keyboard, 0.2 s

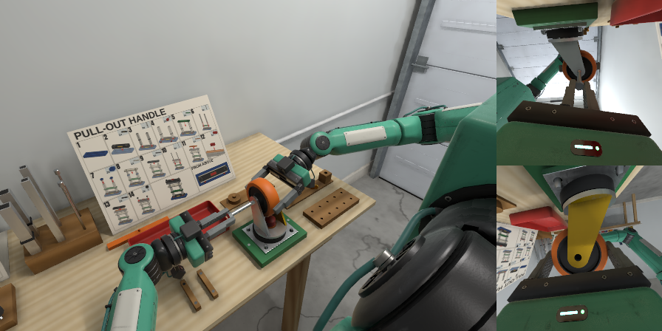R 29 474 528, -72 37 -58, 63 -1 -78, 99. L -60 473 458, 79 -3 61, -60 -25 76, 16. Base. Camera 598, -1 58 82, 100 2 0

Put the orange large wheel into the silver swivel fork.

R> x10 L> d3 w3 i10 j8 x16
